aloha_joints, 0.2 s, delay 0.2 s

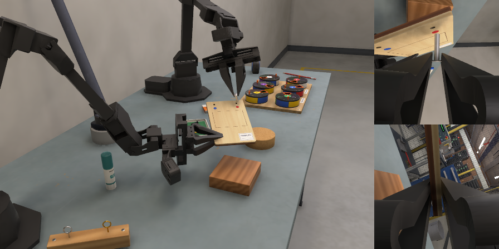R joints 59 26 123 33 -63 95, 408 -76 112, 86 51 -1, 19 -31 93, 7. L joints 48 14 87 13 40 -41, 411 42 193, 32 -57 -76, 95 22 24, 9. Camera 652 -743 477, -40 82 -42, 90 43 -3
[0.833, 0.239, 1.524, 0.221, 0.693, -0.715, 0.13, 1.035, 0.451, 2.155, 0.571, -1.099, 1.662, 0.10]

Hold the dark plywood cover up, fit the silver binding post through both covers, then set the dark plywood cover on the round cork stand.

[0.833, 0.240, 1.527, 0.221, 0.692, -0.715, 0.06, 1.035, 0.452, 2.156, 0.571, -1.099, 1.662, 0.03]
